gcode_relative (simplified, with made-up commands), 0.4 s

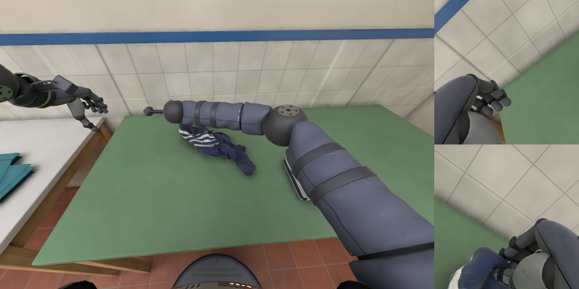R 678 134 122, 34 -2 -94, 94 -5 34, 0, tips 17 40 125, 23 56 127, 3 53 126, -13 47 122, -27 49 109. L 506 373 253, 18 1 -98, -98 -6 -18, 60, tips 15 -9 124, 21 -84 126, 4 -85 125, -12 -85 122, -28 -87 109. Head 0 46. Camera 131 0 520, 70 0 -72, 0 -100 0

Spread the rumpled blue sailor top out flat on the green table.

T1 G91 G1 X-8.8 Y32.9 Z-23.9 A-0.4 B0.1 C9.1 S0.0
T2 G91 G1 X-7.4 Y21.4 Z-1.9 A0.0 B0.5 C2.4 S60.0
